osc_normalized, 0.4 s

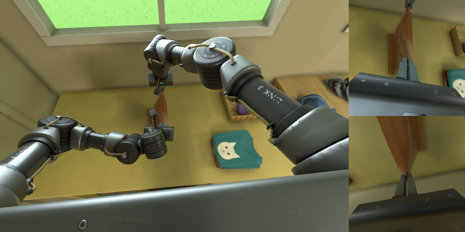R 675 5 1011, 27 1 -96, 1 100 1, 5. L 445 14 1017, 69 -12 -72, -17 -99 0, 4. Base. Head -6 57. Camera 120 -7 1605, 54 -5 -84, -10 -100 0

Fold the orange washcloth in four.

[-0.077, -0.168, 0.146, 0.028, 0.160, -0.347, 0.88, -0.051, 0.092, 0.110, -0.029, -0.110, -0.137, 1.00, 0.000, 0.000, 0.000, 0.000, 0.000]
